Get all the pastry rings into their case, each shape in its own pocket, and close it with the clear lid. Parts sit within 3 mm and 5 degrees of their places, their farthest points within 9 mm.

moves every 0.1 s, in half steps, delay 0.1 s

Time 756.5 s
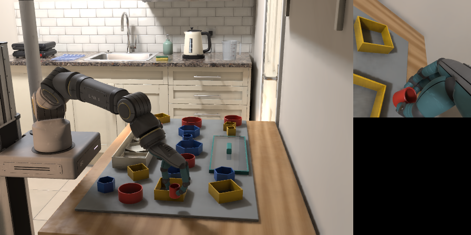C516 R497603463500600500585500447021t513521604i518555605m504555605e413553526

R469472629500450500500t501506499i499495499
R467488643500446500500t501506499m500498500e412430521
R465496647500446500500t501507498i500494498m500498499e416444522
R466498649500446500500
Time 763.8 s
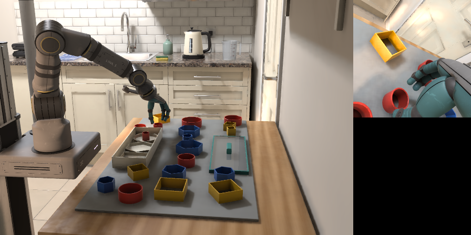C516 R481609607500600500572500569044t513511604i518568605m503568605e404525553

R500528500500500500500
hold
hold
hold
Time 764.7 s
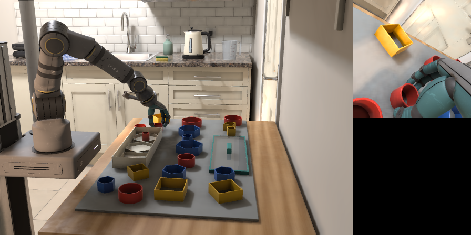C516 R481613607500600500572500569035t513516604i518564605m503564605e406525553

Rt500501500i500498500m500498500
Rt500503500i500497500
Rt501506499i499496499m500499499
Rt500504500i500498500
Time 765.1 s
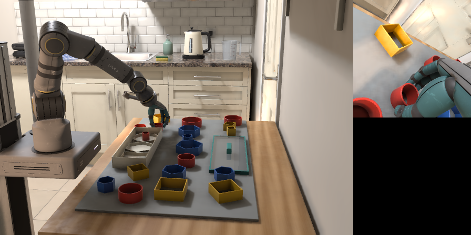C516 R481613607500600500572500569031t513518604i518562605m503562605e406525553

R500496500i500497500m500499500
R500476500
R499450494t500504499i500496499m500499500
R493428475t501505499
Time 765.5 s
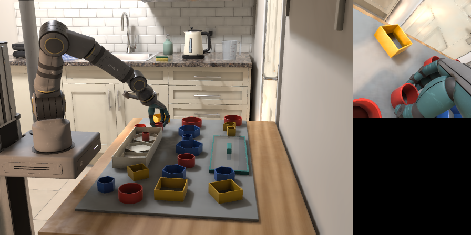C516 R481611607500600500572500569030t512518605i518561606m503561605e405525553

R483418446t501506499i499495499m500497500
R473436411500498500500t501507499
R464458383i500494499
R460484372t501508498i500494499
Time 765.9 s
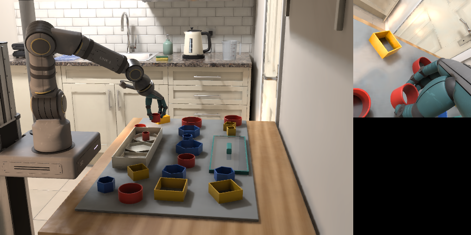C516 R478601599500600500572500569029t513518605i518561605m503560605e397525549

R459498378500498502500t501509498
R468512399
R475522426
R487522457
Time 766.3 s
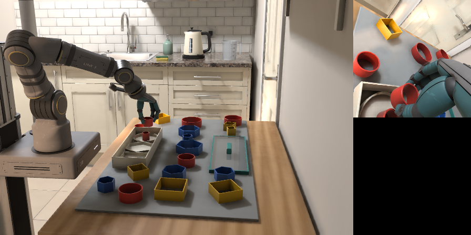C516 R472601582500600501571500570029t513519604i518561605m503560605e385531539

R493514479t500506499i500495499
R499506492
hold
hold
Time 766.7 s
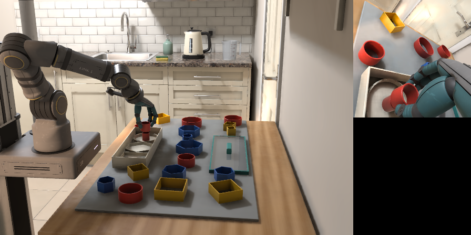C516 R471603578499600500571500570029t512518604i518561605m503560605e383533536

hold
R500506500498500496500
R498514500497498492500
R498524500
R500534500
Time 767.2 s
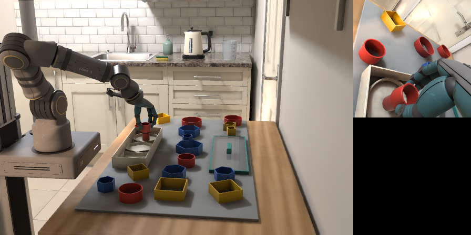C516 R471604578502600499571499571029t512518604i518561605m503560605e382533536

R500540500
R502542500
R500534500
R502524500
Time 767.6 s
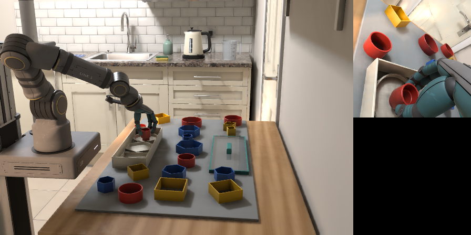C516 R471610578503600499571499571029t512518604i518561605m503560605e385533536

R500514500
hold
hold
hold
hold
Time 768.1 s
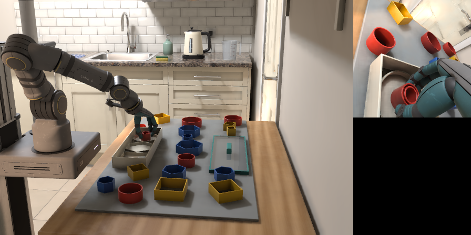C516 R471612578503600499571499571029t512518604i518560605m503560605e385533535

Rt501503500i500498500m500499500
Rt501500500i500500501m500499500
Rt500499500i500501500m500501500
R502500500t500498500i500502500m500502500
R502496500t500498500i500502499m500503500
R502490500t500497500i500503500m500504500
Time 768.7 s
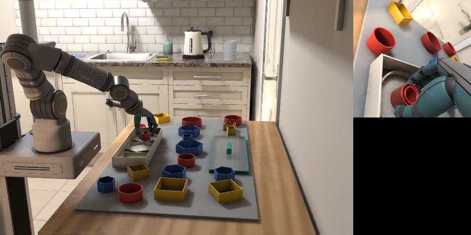C516 R471612578503600499571499571033t513516604i519562606m503561606e385533535

R502474500t500492500i500508500m500509500
R500460502t500491500i499509500m500509500
R495452523505494507500e491496507
R488452550512490513500e506498503
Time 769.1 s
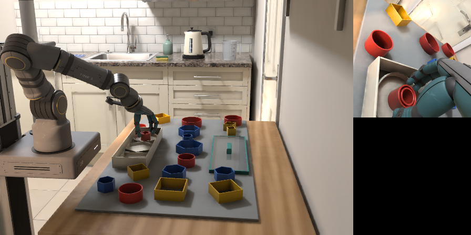C516 R471608578503600499571499571048t512509605i518570606m503570606e384533536

R481464577517486520500
R477478595521482524500
R476492600521482526500
R479502593519484524500
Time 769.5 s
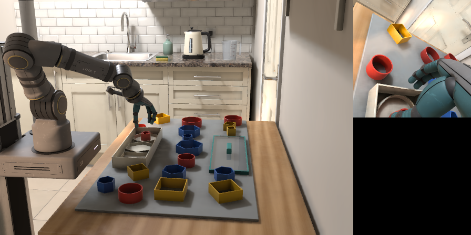C516 R468603589493600507565500576052t512507605i518572605m503572606e388533536

R481510575515488520500
R487514556512490515500
R492512533
hold
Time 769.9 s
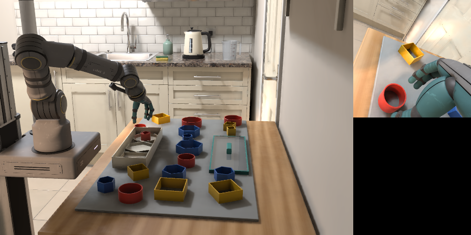C516 R464604601482597514560500580052t513507605i518572605m503572606e396534536

hold
hold
hold
R500512500
R500524500
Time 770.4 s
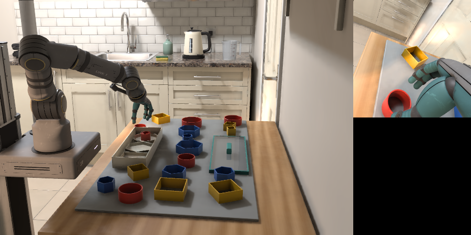C516 R464605602481597515559500581052t513507605i518572605m503572606e396534535

R500534500
R500538500
R500532500
R500526500
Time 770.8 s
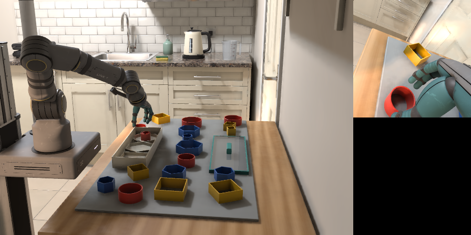C516 R464609603481597515559500581052t513507605i518572605m503572606e398535535

hold
hold
hold
hold
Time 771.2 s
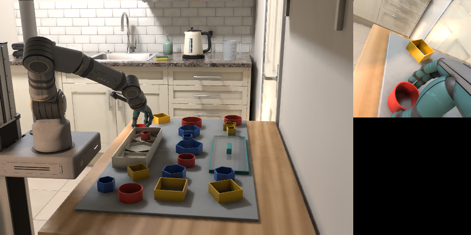C516 R464612603481597515559500581052t513507605i518572605m503572606e400535535

Rt500503500i500497500m500497500
Rt500506500i500495500m500495500
Rm500495500
Rt500505500i500495500m500495500
Rt500501500i500498500m500498500
Rt500504500i500497500m500498500
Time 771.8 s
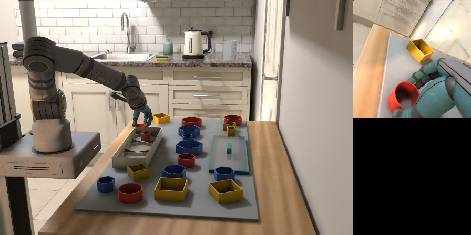C516 R464612603481597515559500581041t513512605i518567605m503566606e400535535

Rt501508499i500495499m500497499
hold
R500496500t500508499i500494499m500496499
R500476500t500508499
R500452500i500494500
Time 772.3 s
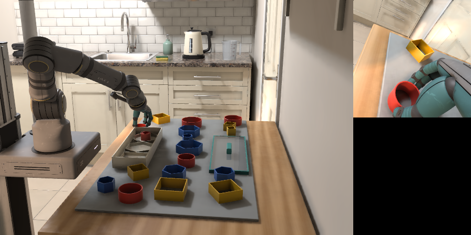C516 R464612603481597515559500581038t513514604i518565605m503564605e399535535

R502430500
R502420496
R506432479500500502500
R513450458
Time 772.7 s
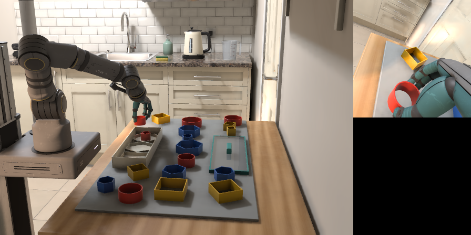C516 R464602603481597514559500581038t513514604i518565605m503564605e396534536

R521470427500502502500
R530486400
R533498387500504500500
R531510389
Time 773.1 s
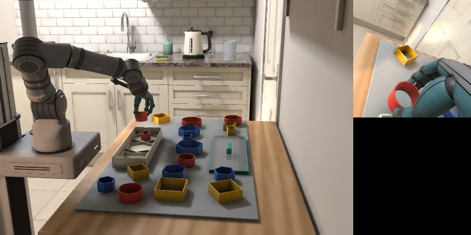C516 R468598590480597515560500580038t513514604i518565605m503564605e392536532

R526522412
R519528437500502500500
R510526465
hold
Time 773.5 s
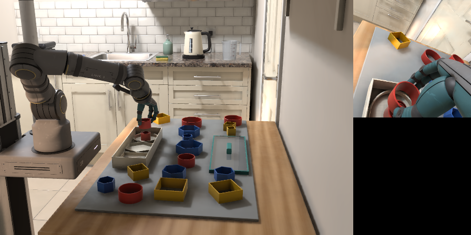C516 R471601579481597515561500579038t513514604i518565605m503564605e392539529

hold
hold
hold
R502506500502500502500
R504514500502500504500
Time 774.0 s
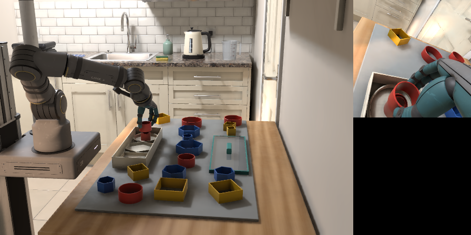C516 R471602577481597515561500579038t513514604i518565605m503564605e392540529

R504526500504500503500
R502534500502500504500
R502540500
R500542500
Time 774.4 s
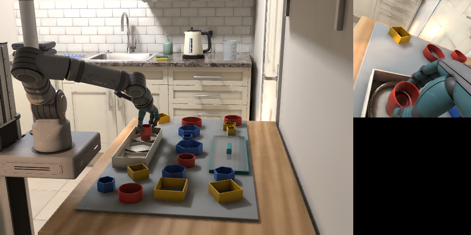C516 R471606578479596517561499579038t513514604i518565605m503564605e394542528

R500534500
R500524500
hold
hold
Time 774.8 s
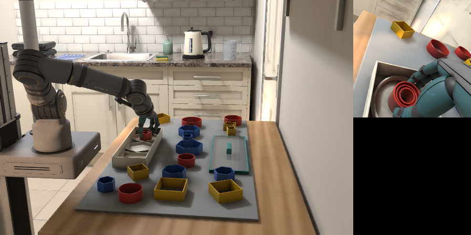C516 R471611578478596517561500579038t513514604i518565605m503564605e396543527

R502502500
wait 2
Rt500506499i500496499m500498500
Rt500502500i500499500m500499500
Rt500499500i500501500m500501500
Rt500499500i500501500
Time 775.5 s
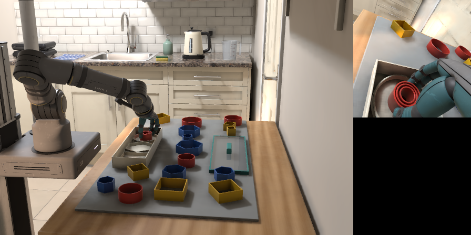C516 R471611578479596517561500579040t513513605i518566605m503565605e396543527

R500498500t500498500i500502500m500502500
R500490500500498500500t500498500i500503500m500503500
R502468500t500494500i500506500m500506500
R510448497500496498500t500493500i500506500m500507500
R545448493495488491500
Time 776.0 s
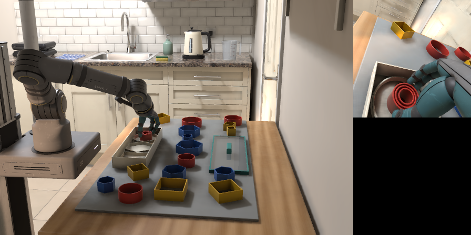C516 R471609578479596517561500579048t512509605i518570605m503569605e396543527

R587460487490476485500t500497500
R625478483485466478500
R643490481485462476500
R643498481485464474500
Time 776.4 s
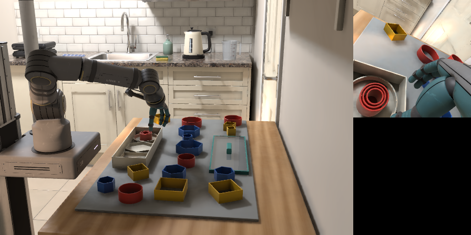C516 R484603575484598510551499586056t512505605i518573605m503573605e403544528

R633504482487466473500
R607514485489472477500
R579522488492478483500
R547520492495486489500
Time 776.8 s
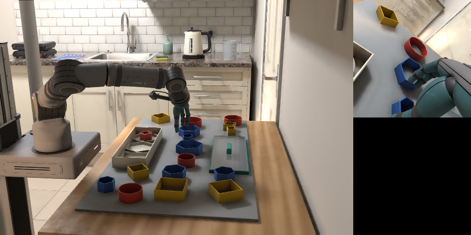C516 R505604572497600502534500594056t512505605i518573605m503573605e424553532

hold
hold
hold
hold
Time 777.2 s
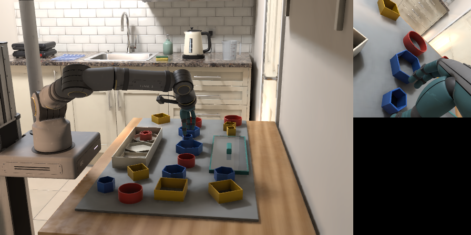C516 R508606572500600500530500595056t512505605i518573605m503573605e426554533

R500512502t500503500i500498500m501497500
R500524502500498498500t500505500i500495500m501495500
R500534502
R500538502t500505500i500495500m500496500
R500532500t500501500i500499500m500499500
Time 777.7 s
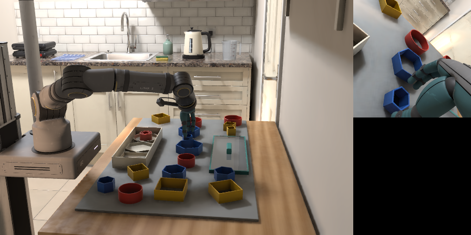C516 R508609572500600500530500595048t512508605i518570605m504569605e426555533

R500524500t500505500i500497500m500498500
R500514500t501500500i500499500m500499500
Rt500504500i500497500m500498500
Rt500501500i500499500m500499500
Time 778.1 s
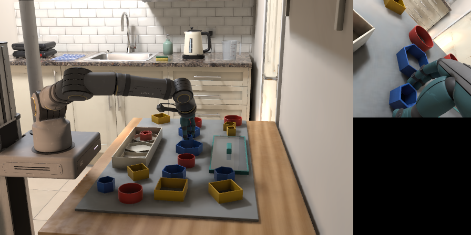C516 R508613572500600500530500596042t513512605i518567605m504567605e427557532

Rt500501500i499500500
Rt500499500i500501500
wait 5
R498500500
hold
hold
hold
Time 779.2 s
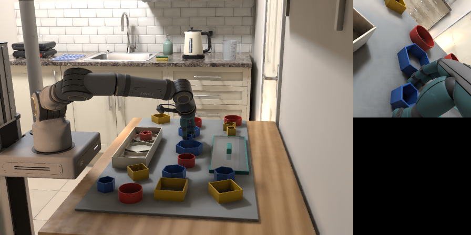C516 R508613572500600500530500596042t513512605i518567605m504566605e427557532

hold
Rt500505500i500495500m500495500
hold
Rt500505500i500495500m500495500
Rt500505500i500496500m500496500
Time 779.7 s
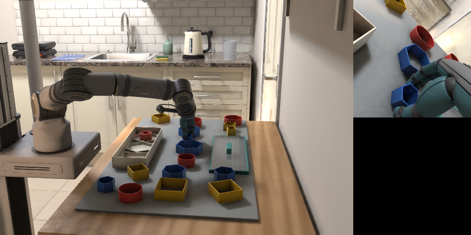C516 R508613572500600500530500596033t513516605i518562605m504562605e427557532

Rm500499500
Rt500507499i500495499m500498499
R500484500t500508498i500495499m500498499
R500460500t501509498i500493499m500496499
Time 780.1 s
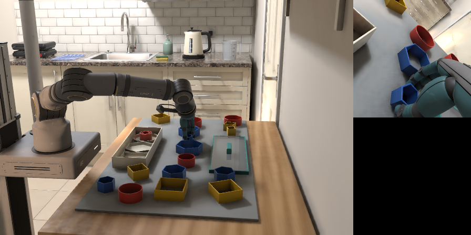C516 R508613572500600500530500596030t513518605i518560605m504561605e427557532

R487434493500504500500
R462418482500512500500
R429424466500522500500e408444475
R396448452500528500500
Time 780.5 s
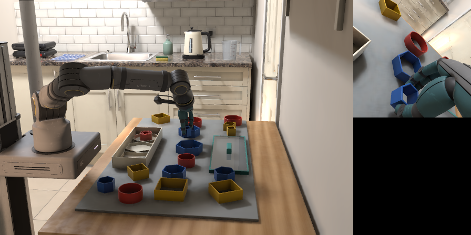C516 R505604571501600500532500595029t513518604i518560606m504560605e424553532

R374474443500532502500
R362492438500532502500
R362500438500532502500
R368506443502530502500
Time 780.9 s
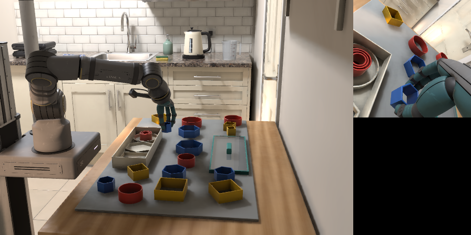C516 R485599561501600500549500587029t513518604i518560606m504560605e397543527

R387512451502526502500
R413522464500522502500
R445524474
R470518487500508502500
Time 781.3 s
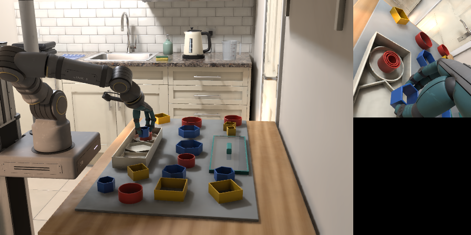C516 R470601555501600500559499581029t513518604i518560606m504560605e382541528

hold
hold
hold
hold
R500506500502500504500
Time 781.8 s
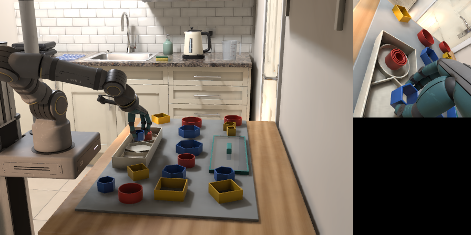C516 R468603554500600500561500579029t513518604i518560606m504560605e377541529

R500514500505500505500
R500526500
R502534500
R502540500
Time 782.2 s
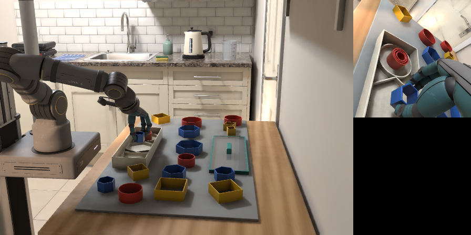C516 R467605554498600502561499579029t513518604i518560606m504560605e378541528

R500540502
R500534500
R500524500
R502514500
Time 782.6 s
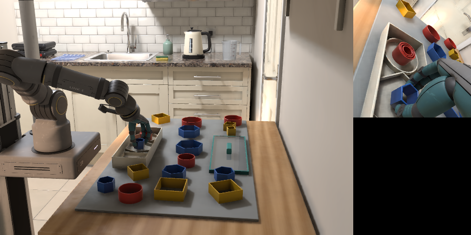C516 R467611554498600502561499579029t513518604i518560606m504560605e380543527

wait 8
R502502500t500504500i500497500m500499500
Rt500501500i500499500m500499500
Rt500499500i500501500m500501500
R502500500t500499500i500502500m500502500
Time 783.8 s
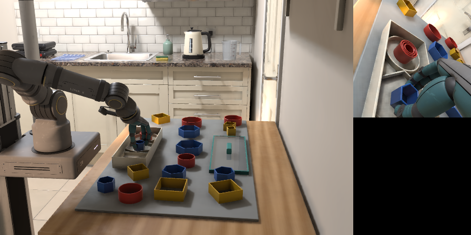C516 R468612555498600502561499579031t513517605i518560606m504560605e380543526

R502498500t500498500i500503500m500503500
R502490500t500497500i500503500m500503500
R502470500t500494500i500507500m500506500
R506450503500504500500
R538446516502512502500
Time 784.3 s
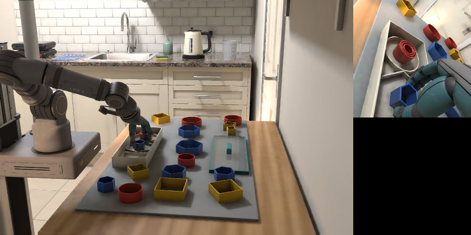C516 R468611555498600502561499579037t513514605i518564606m504564605e380543527

R575454533504524503500
R606470548505532505500
R626484557507538507500
R634494560507540507500
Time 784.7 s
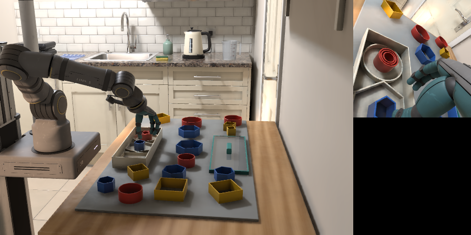C516 R478604559496600504570500572045t513510605i518568606m504568605e390538531

R636498562509542505500
R638500562509542505500
R638498562508544503500
R638500562508542503500
